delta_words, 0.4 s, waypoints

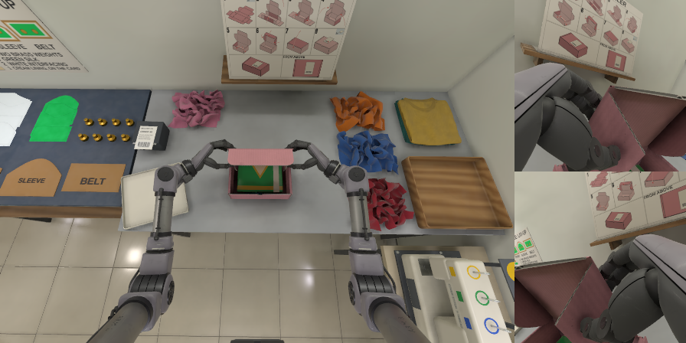R 117 678 319, -90 44 4, -12 -33 94, 41, tips 15 19 124, 23 75 126, 5 74 125, -13 74 122, -34 75 110. L -95 677 320, 90 44 3, -12 33 -94, 40, tips 16 -20 124, 23 -75 126, 5 -75 125, -13 -75 122, -34 -75 109. Base. Head 0 69. Camera 1654, 0 93 36, 100 0 0

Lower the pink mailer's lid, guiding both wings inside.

R left 1 down 11 near 17 tipaway 10 close 1t500500500i500498499m500500501r500500500l500500500 L right 1 down 12 near 17 tipaway 10 close 2t499500500i500502500m500500500r500500500l500500500 B500500500 E499500
